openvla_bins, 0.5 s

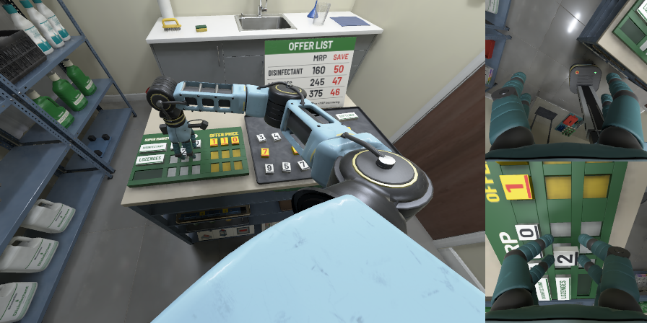R -196 -40 587, 1 59 81, 11 80 -59, 34, tips 19 -25 131, 19 25 131, -19 26 131, -19 -26 131. L -478 86 245, 0 58 81, 77 -52 38, 112, tips 19 66 131, 19 -66 131, -19 -66 131, -19 66 131. Base. Head -40 54. Camera 528, 0 -58 -81

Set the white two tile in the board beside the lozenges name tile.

96 137 139 128 128 127 79 128 128 128 128 128 128 128 128 128 128 128 128 127 128 128 128 128 128 255 128 128 128 128 128 128 128 128 128 128 128 128 128 128 128 128 128
